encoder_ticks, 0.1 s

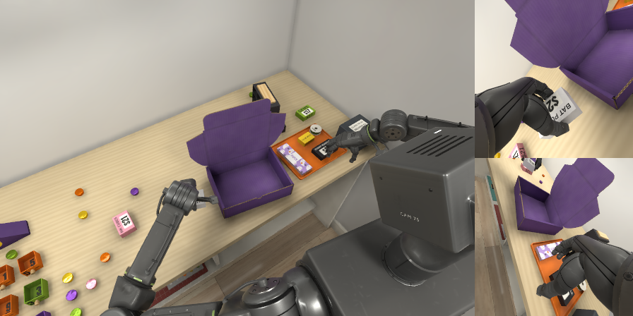R joints 65 81 -71 127 82 -51 1, 427 -243 132, 0 0 -100, 71 71 0, 62, tips 13 2 104, 18 76 106, 3 76 105, -11 77 102, -23 78 91. L joints 30 65 -31 125 53 -73 35, 472 264 117, -1 0 -100, -98 21 1, 47, tips 13 -9 105, 17 -68 105, 4 -68 105, -11 -68 102, -23 -67 91. Torso joints 738. Base. Camera 25 287 865, 57 -22 -79, -38 -92 -2
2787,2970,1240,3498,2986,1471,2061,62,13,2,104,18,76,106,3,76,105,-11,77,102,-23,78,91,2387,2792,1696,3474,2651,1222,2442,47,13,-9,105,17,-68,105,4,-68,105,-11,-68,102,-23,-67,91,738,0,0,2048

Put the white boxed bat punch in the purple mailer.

2785,2970,1239,3497,2986,1473,2060,62,13,2,104,18,76,106,3,77,105,-11,77,102,-23,78,91,2519,2684,1538,3476,2513,1107,2639,32,13,-32,101,18,-57,104,3,-62,104,-10,-64,101,-22,-66,91,739,0,0,2048
